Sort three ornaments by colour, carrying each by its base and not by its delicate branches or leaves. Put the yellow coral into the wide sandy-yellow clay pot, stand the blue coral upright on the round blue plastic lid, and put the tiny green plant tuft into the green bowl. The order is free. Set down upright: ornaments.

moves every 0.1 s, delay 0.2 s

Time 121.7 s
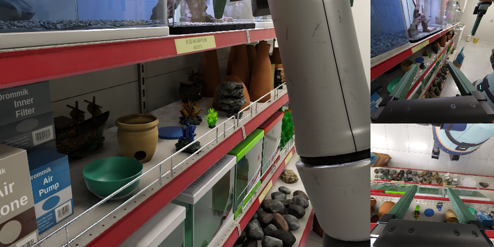C517 R599499474500600500452500412080e659473492 L525504392504527596599487500080e543554318

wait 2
R498501501500502500500
R496504503501504500500
R493506505502506500500e494502503
R491508506503509500500e491503505
R488511508504512500500e489503505
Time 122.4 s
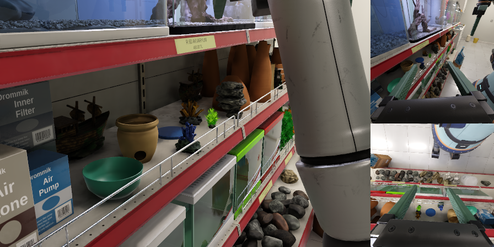C517 R598500475500600501448501415080e658474493 L525504392504527596599487500080e543554318

R485513510505514500500e488504505
R483515511505516501500e486505506
R481517512505518502500e485507507
R479519513506520503500e483508508
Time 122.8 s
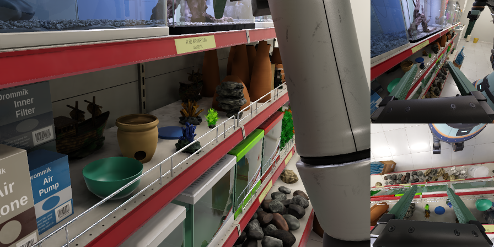C517 R592505478501600507433506426080e654475495 L525504392504527596599487500080e543554318

R477521514507521504500e481509509
R476523514507523505500e480510509
R474524514507524506500e479513509
R473526514507525508500e478515510
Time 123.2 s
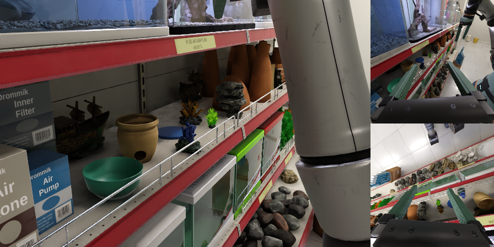C517 R583513484500599516413508451080e646478498 L525504392504527596599487500080e543554318

R471528513507525510500e479516510
R471528513506526512500e479518510
R470529511506526513500e478520510
R469530509505526515500e478522510
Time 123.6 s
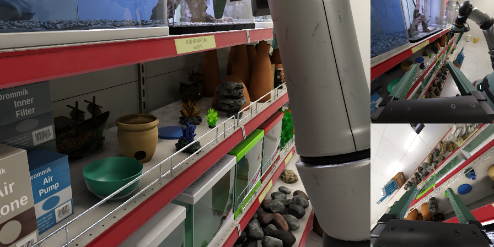C517 R569527491495596528400497492080e634487503 L525504392504527596599487500080e543554318

R468530507503526517500e479524510
R470530506501525518500e481526509
R469531504500525520500e482528509
R470529502498525521500e483528508
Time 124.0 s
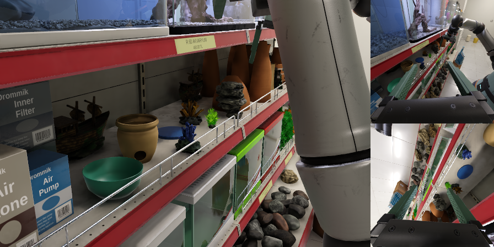C517 R555540494486592537409473530080e625497507 L525504392504527596599487500080e543554318

R471528499496524521500e484529507
R472528497495524522500e485531506
R473526496493523523500e487531506
R475524494491522523500e489530505
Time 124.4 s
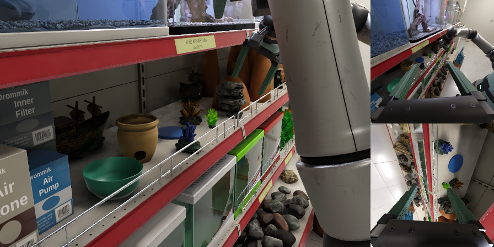C517 R542553494472587541438451561080e617510510 L525504392504527596599487500080e543554318

R477523494490521522500e491530504
R478522492489520521500e492531503
R480519492488519520500e494528502
R483516492487518519500e495527501
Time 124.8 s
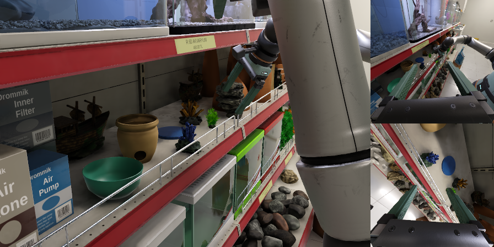C517 R531563491457581540479448583080e613524511 L525504392504527596599487500080e543553318

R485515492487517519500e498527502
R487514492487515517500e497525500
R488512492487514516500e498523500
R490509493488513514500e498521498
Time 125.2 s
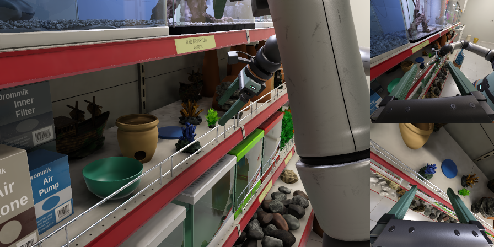C517 R525570488446575537514465593080e611535512 L525504392504527596599487500080e543554318

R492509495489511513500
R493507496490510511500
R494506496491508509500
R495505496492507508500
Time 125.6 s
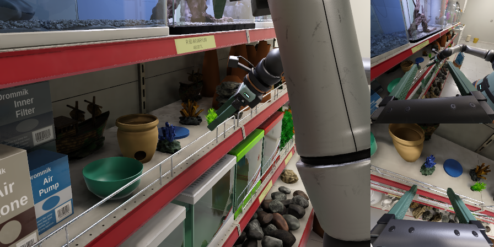C517 R521574485438570535536486592080e611543511 L525504392504527596599487500080e543553318

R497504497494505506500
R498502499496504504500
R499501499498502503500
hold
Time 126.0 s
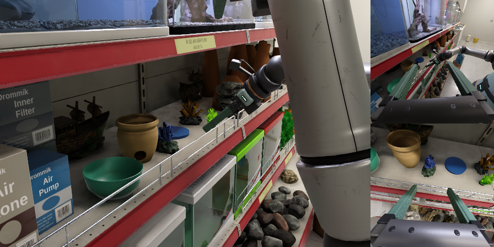C517 R519576484434567534545499590080e611547511 L525504392504527596599487500080e543553318

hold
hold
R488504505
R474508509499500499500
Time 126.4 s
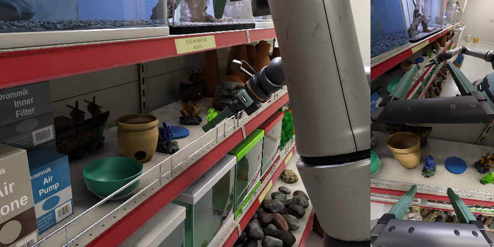C517 R519576484433567534545500589080e611547511 L525504392504527596599487500080e543553318

R464513512
R459514514499500499500
R457517515500500498500
R459519515500500498500
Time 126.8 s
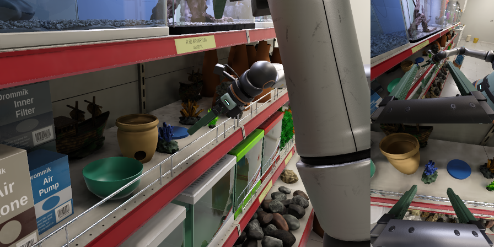C517 R507580488434568533545500589080e607548507 L525504392504527596599487500080e543553318

R468521512499500499500
R477522510499500499500
R484519507
R489515505
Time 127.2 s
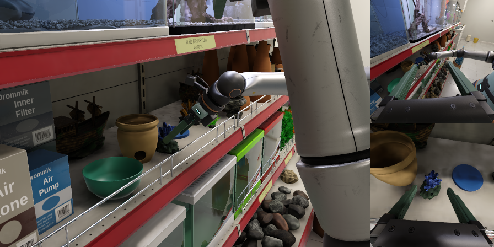C517 R491589494437571532546500589080e599549495 L525504392504527596599487500080e543553318

R491513504
R492511504500500500500
R495506502
hold
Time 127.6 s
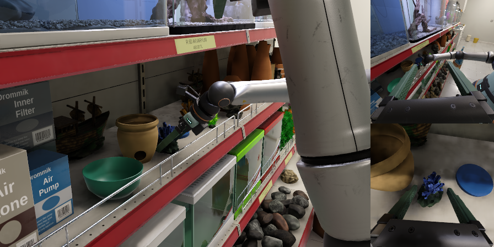C517 R486595496437571532545500589080e595551488 L525504392504527596599487500080e543553318

hold
hold
R499501501500500500496
R498503501
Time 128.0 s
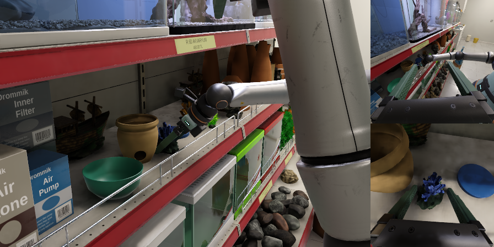C517 R485596496437571532545500589080e594551486 L525504392504527596599487500080e543553318

R499502501500500500496
hold
R500502502500500499496
hold
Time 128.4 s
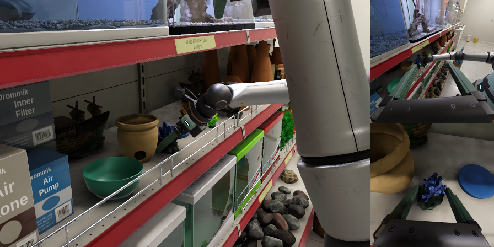C517 R485596496437571531545500589072e594551486 L525504392504527596599487500080e543553318

R500502501500501500496
hold
R500502501500500500496
hold
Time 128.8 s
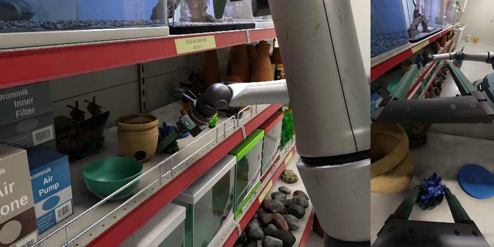C517 R485596496437571532545501589065e594551486 L525504392504527596599487500080e543554318

R500501502500500499496
R501492505
R502482511501500500505
R502478523501499501500
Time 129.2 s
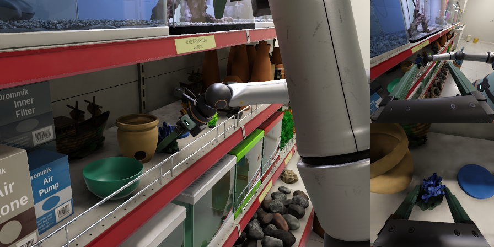C517 R485595498437571532545500589065e594550486 L525504392504527596599487500080e543554318

R503482535500498501500
R503490541500498501500
R503497543501498502500
R502500541501498502500
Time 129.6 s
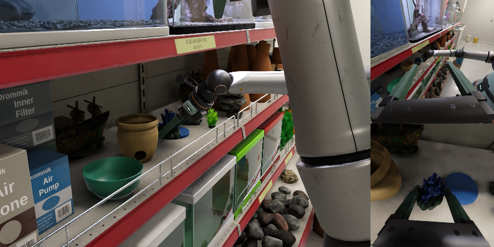C517 R486588511436570530543500590065e596547492 L525504392504527596599487500080e543553318

R502501536501498501500
R502501527
R502501519
R501500510500500501500
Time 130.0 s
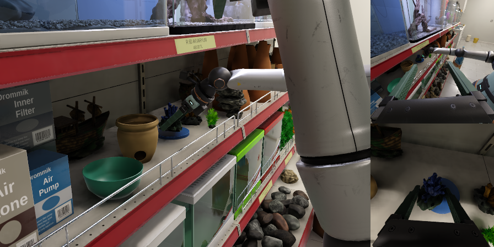C517 R487588526434569529540500591065e597546493 L525504392504527596599487500080e543553318

hold
R500500500
hold
R500501501
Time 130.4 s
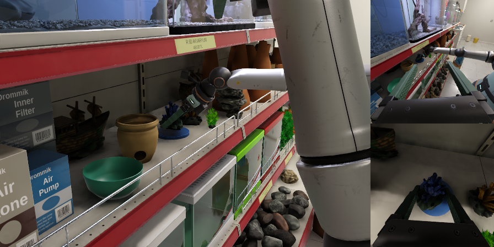C517 R487589529433568529540501592065e596546493 L525504392504527596599487500080e543553318

R501505504
R503509508
R503512508
R502511506
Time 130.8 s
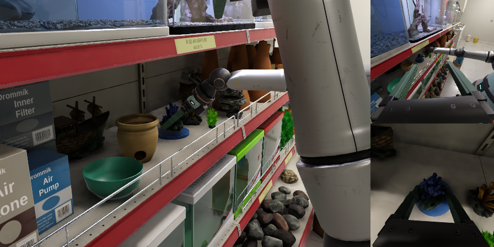C517 R488590530433568529540500592065e596546492 L525504392504527596599487500080e543553318

R501507502
hold
hold
hold
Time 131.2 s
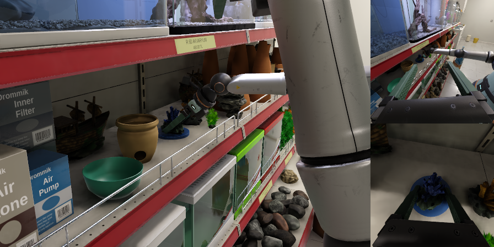C517 R488594532433568529540501592065e596548491 L525504392504527596599487500080e543553318

R500501500501500499515
hold
R500501500500500500500
hold
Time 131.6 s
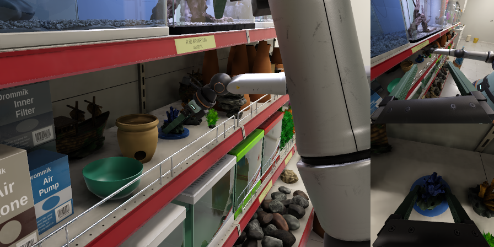C517 R488594532433568530540500591074e595547490 L525504392504527596599487500080e543553318

hold
hold
R504494498
R510488495
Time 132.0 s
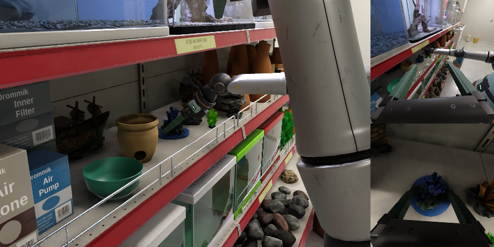C517 R488594532433568529540500591080e596548491 L525504392504527596599487500080e543553318

R517484493
R523481488499501500500
R530481485499502500500
R538486482499503500500
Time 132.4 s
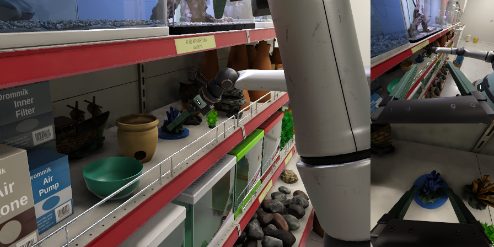C517 R495587529434568530541500591080e607549506 L525504392504527596599487500080e543553318

R543493485499505500500
R546497495499505500500
R545500508500505500500
R542503521
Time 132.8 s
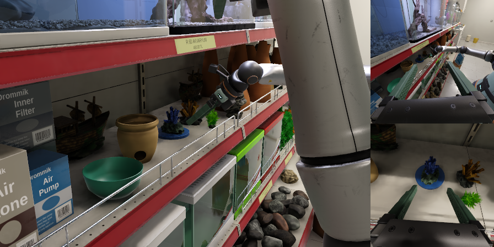C517 R514583525435568534547501588080e622550519 L525504392504527596599487500080e543554318

R534507529501502500500
R522509534501501501500
R513511533501499501500
R506509525501499501500
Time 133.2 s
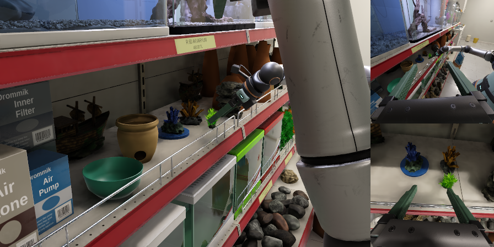C517 R528585534436567538551500586080e634551525 L525504392504527596599487500080e543554318

R503507517
R500503508500500501500
hold
hold
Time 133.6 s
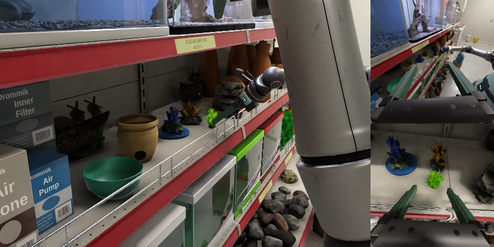C517 R530589544435566537550500587080e641553526 L525504392504527596599487500080e543553318

hold
R494506504501499500467
R488512508
R488513508
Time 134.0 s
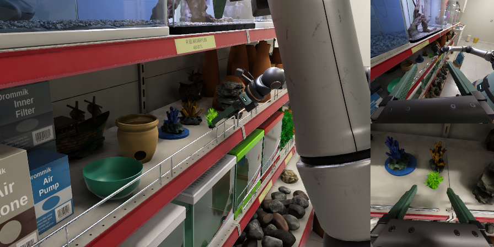C517 R529590545434566537550500587080e640553526 L525503392504527596599487500080e543553318

R490510506
R491509505500500501500
R492509505
hold
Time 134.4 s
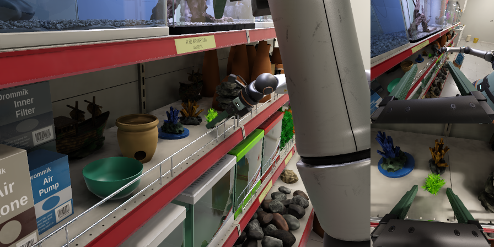C517 R524595548434565537549500587067e635555524 L525504392504527596599487500080e543553318

hold
hold
hold
hold
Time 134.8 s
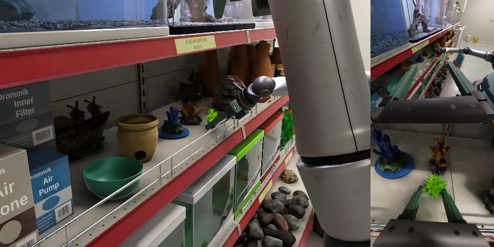C517 R523596549434565537549500587047e634556524 L525504392504527596599487500080e543553318

hold
R500501501500500500497
hold
R500501500500500500497
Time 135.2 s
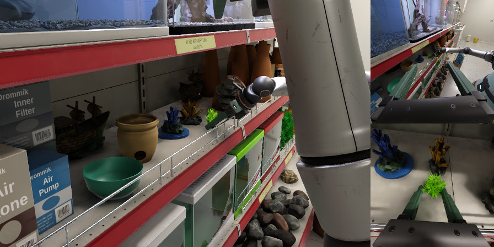C517 R523596549434565537549500587044e635556524 L525504392504527596599487500080e543553318

hold
R500501500500500499497
hold
R500501500500500500500
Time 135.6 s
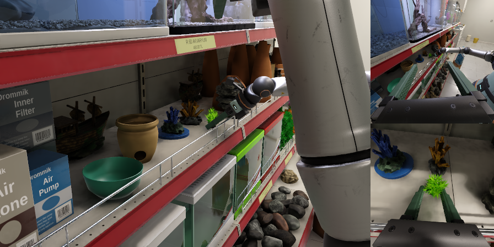C517 R523596549434565537549500587040e634556524 L525504392504527596599487500080e543553318

hold
hold
R502501499500500500506
R504501499
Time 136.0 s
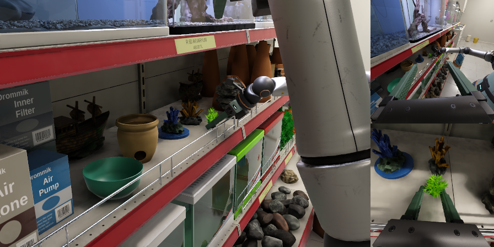C517 R523596549434565537549500587040e634556524 L525504392504527596599487500080e543553318

hold
hold
hold
R501501499
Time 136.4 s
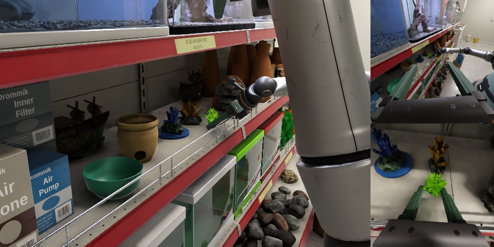C517 R524596549434565537549500587046e636556524 L525504392504527596599487500080e543553318

hold
hold
hold
R500501499500500499497
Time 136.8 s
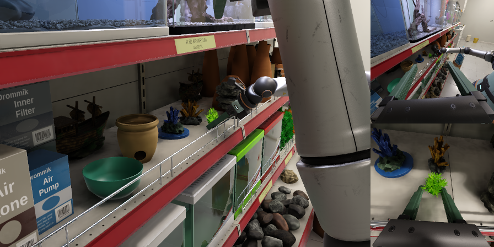C517 R524596549434565537549500587046e636556524 L525504392504527596599487500080e543553318

hold
R500501500500500499497
hold
R501501501500500500497
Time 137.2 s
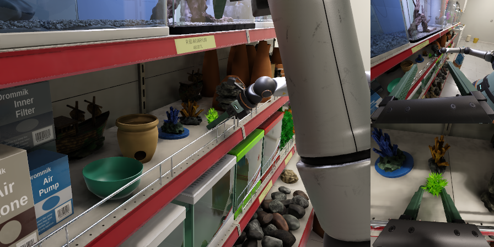C517 R524596548434565537549500587040e635556524 L525504392504527596599487500080e543553318

hold
R501501502500500500497
hold
R500501501500500499497
